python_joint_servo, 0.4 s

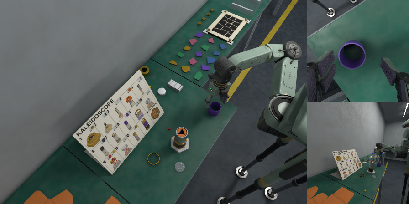R joints 79 95 -69 140 -64 98 96, 491 -24 103, -9 6 -99, 51 86 1, 80. Torso joints 617. Base. Camera 357 626 1088, 34 -40 -85, -80 -61 -3
arm.servo_j([1.373, 1.663, -1.211, 2.450, -1.123, 1.705, 1.670])
arm.gripper.move(0.080)
torso.move(0.617)
base.move(0.000, 0.000, 0.000)

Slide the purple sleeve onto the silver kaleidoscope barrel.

arm.servo_j([1.413, 1.679, -1.225, 2.463, -1.124, 1.692, 1.626])
